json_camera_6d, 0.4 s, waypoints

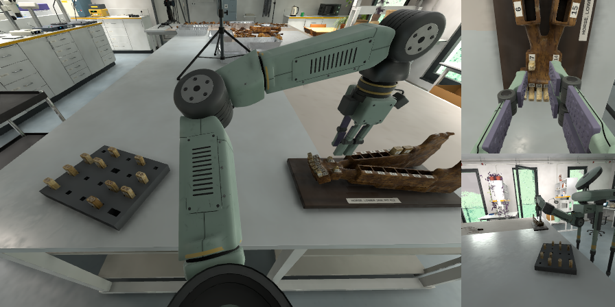R 299 -23 459, 1 73 69, 3 69 -73, 26. Base. Head -1 43. Camera 451, 0 -73 -68
{"arm": {"position": [0.299, -0.023, 0.459], "rotation": [1.000, -0.026, 0.010, 0.025, 0.688, -0.726], "gripper": 0.026}, "base": [0.000, 0.000, 0.000], "head": [-0.009, 0.751]}

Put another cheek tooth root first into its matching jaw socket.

{"arm": {"position": [0.142, -0.003, 0.445], "rotation": [0.998, 0.043, -0.049, -0.065, 0.680, -0.730], "gripper": 0.026}, "base": [0.000, 0.000, 0.000], "head": [-0.009, 0.750]}
